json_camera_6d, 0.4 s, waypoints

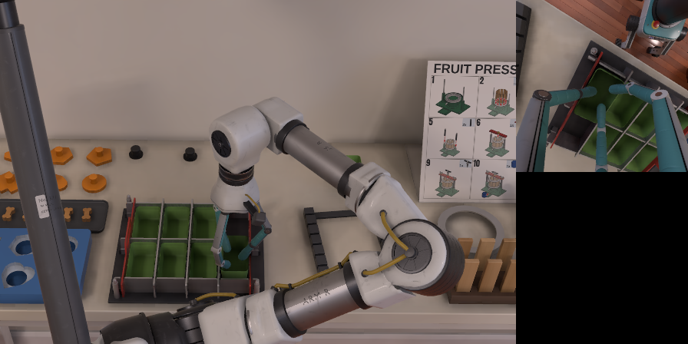R -48 156 1436, -5 74 67, -100 -3 -4, 26, tips 0 -17 198, 18 9 199, -19 10 199. Base. Camera 1980, 3 -74 -67
{"arm": {"position": [-0.048, 0.156, 1.436], "rotation": [0.006, 0.668, -0.744, -0.999, -0.035, -0.039], "gripper": 0.026, "thumb": [0.000, -0.017, 0.198], "index": [0.018, 0.009, 0.199], "middle": [-0.019, 0.010, 0.199]}, "base": [0.000, 0.000, 0.000]}

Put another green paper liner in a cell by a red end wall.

{"arm": {"position": [-0.049, 0.172, 1.450], "rotation": [0.006, 0.668, -0.744, -0.999, -0.034, -0.039], "gripper": 0.036, "thumb": [0.000, -0.023, 0.200], "index": [0.021, 0.014, 0.200], "middle": [-0.021, 0.014, 0.200]}, "base": [0.000, 0.000, 0.000]}
